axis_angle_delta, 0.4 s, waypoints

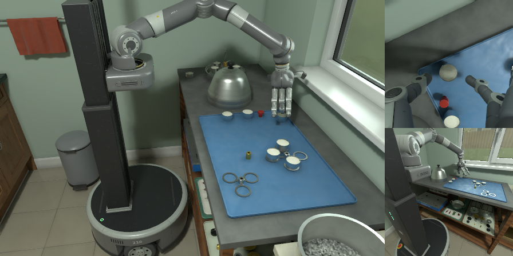R 757 -135 872, 15 -8 -98, -45 -89 0, 73, tips 0 -49 176, 30 125 157, 0 47 178, -30 122 160. Base. Camera 178 -1257 1508, 11 84 -54, 99 -14 -2

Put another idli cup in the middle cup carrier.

position: 0.0 -0.1 -1.2; rotation: 0.77 -0.63 0.09 0.2; gripper: 6.8; thumb: 0.0 0.4 0.0; index: 0.0 0.0 0.0; middle: 0.0 -0.4 0.0; ring: 0.0 0.3 -0.4
base: 0.0 0.0 0.0
